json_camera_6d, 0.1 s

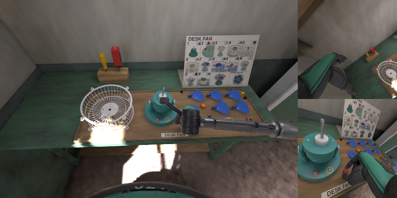R 139 95 597, -18 52 84, 63 -60 50, 6, tips 16 32 124, 15 60 126, 7 44 67, -10 42 59, -21 40 54. L -391 -324 193, 0 63 77, 0 77 -63, 96, tips 15 12 123, 21 -106 124, 4 -106 125, -13 -107 122, -28 -104 102. Base. Head 0 49. Camera 1426, 0 -64 -77
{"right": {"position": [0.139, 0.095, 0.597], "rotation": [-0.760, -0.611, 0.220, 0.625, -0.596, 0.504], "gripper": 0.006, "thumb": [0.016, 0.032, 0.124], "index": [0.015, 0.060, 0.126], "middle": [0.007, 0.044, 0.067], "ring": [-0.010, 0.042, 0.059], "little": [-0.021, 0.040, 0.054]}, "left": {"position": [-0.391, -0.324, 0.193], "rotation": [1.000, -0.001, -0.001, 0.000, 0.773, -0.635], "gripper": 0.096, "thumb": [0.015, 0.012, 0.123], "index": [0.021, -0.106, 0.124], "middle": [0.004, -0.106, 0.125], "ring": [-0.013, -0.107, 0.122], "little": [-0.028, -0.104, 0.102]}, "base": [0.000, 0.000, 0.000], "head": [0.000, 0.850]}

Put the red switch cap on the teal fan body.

{"right": {"position": [0.103, 0.093, 0.604], "rotation": [-0.572, -0.744, 0.345, 0.810, -0.449, 0.376], "gripper": 0.000, "thumb": [0.017, 0.039, 0.123], "index": [0.016, 0.053, 0.124], "middle": [0.007, 0.044, 0.068], "ring": [-0.011, 0.042, 0.060], "little": [-0.021, 0.040, 0.054]}, "left": {"position": [-0.391, -0.324, 0.193], "rotation": [1.000, -0.001, -0.002, 0.000, 0.772, -0.635], "gripper": 0.096, "thumb": [0.015, 0.012, 0.123], "index": [0.021, -0.106, 0.124], "middle": [0.004, -0.106, 0.125], "ring": [-0.013, -0.107, 0.122], "little": [-0.028, -0.104, 0.102]}, "base": [0.000, 0.000, 0.000], "head": [0.001, 0.849]}
